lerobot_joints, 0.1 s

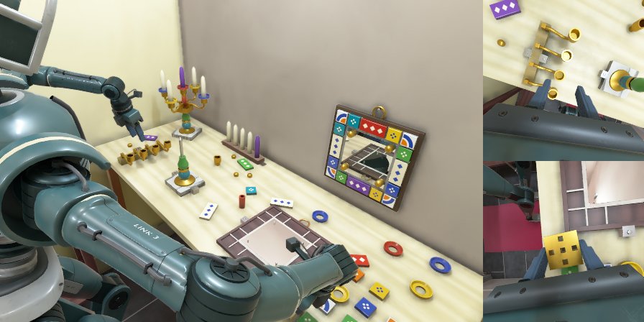R joints 75 77 -102 78 -61 68 -108, 393 -456 42, -5 41 -91, 99 13 0, 58. L joints 99 76 -109 120 74 -71 -125, 426 340 154, 26 3 -96, 14 -99 1, 49. Torso joints 403. Base. Camera 2 -711 707, 57 63 -53, 74 -67 1
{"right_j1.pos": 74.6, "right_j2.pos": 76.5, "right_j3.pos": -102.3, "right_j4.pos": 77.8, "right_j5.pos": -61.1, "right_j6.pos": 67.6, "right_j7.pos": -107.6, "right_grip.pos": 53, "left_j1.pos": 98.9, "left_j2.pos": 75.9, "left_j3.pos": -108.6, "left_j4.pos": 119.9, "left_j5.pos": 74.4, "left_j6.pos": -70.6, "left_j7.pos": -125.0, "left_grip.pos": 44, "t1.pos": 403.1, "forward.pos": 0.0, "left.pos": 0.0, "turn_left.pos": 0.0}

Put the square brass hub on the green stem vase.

{"right_j1.pos": 79.6, "right_j2.pos": 79.2, "right_j3.pos": -99.4, "right_j4.pos": 85.8, "right_j5.pos": -64.6, "right_j6.pos": 72.1, "right_j7.pos": -99.0, "right_grip.pos": 47, "left_j1.pos": 98.8, "left_j2.pos": 76.0, "left_j3.pos": -108.7, "left_j4.pos": 119.9, "left_j5.pos": 74.4, "left_j6.pos": -70.5, "left_j7.pos": -125.0, "left_grip.pos": 44, "t1.pos": 403.3, "forward.pos": 0.0, "left.pos": 0.0, "turn_left.pos": 0.0}
